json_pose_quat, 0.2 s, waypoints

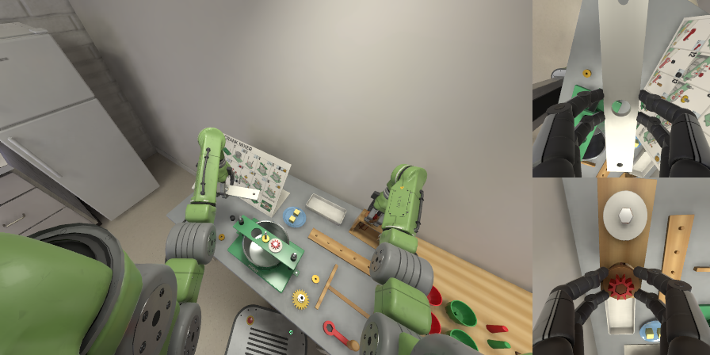R 578 -347 142, 0 1 -100, -92 39 0, 34, tips 19 -25 146, 18 25 146, -18 26 146, -18 -26 146. L 521 289 226, 0 0 -100, 100 1 0, 44, tips 18 30 146, 18 -30 146, -18 -30 146, -18 30 146. Base. Camera 110 17 826, 64 14 -75, 22 -98 0
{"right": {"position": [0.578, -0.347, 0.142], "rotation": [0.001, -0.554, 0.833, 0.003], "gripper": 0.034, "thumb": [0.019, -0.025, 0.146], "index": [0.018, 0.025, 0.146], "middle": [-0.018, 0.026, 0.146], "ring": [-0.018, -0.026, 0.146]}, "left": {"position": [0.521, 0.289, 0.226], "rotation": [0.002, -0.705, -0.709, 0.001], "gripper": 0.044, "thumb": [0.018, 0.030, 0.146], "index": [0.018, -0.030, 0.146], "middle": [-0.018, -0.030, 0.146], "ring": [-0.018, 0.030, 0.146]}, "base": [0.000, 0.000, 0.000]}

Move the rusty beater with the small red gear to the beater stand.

{"right": {"position": [0.576, -0.345, 0.141], "gripper": 0.019, "thumb": [0.018, -0.013, 0.143], "index": [0.020, 0.004, 0.139], "middle": [-0.016, 0.004, 0.139], "ring": [-0.017, -0.003, 0.138]}, "left": {"position": [0.522, 0.289, 0.226], "gripper": 0.029, "thumb": [0.018, 0.008, 0.139], "index": [0.017, 0.001, 0.135], "middle": [-0.017, 0.001, 0.135], "ring": [-0.017, -0.001, 0.134]}}
